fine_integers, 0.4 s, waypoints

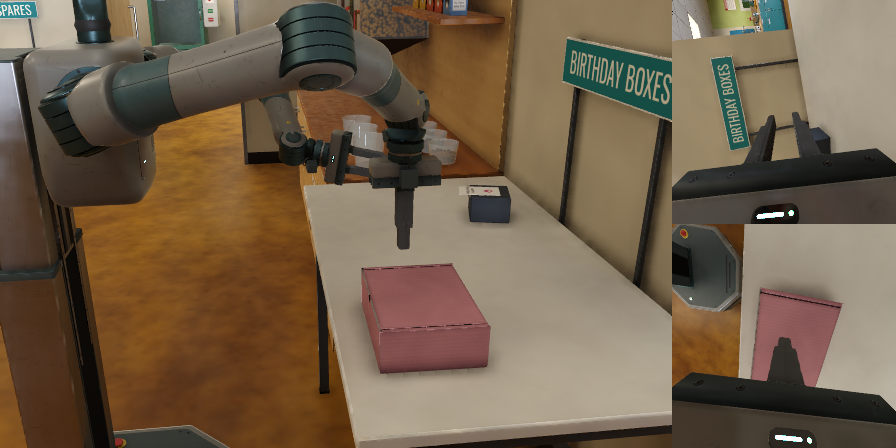R 623 -179 979, 0 0 -100, 100 0 0, 0. L 684 216 1011, 95 -25 -18, -17 4 -98, 31. Base. Camera 361 -1341 1474, 10 93 -36, 99 -12 -1
62299,-17915,97932,22204,22178,-38,0,68370,21624,101102,-11924,15423,-12952,3101,0,0,0

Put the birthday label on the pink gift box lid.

62294,-17971,97926,22212,22175,-37,1,78940,32639,96775,-11921,15430,-12946,3101,6,40,2
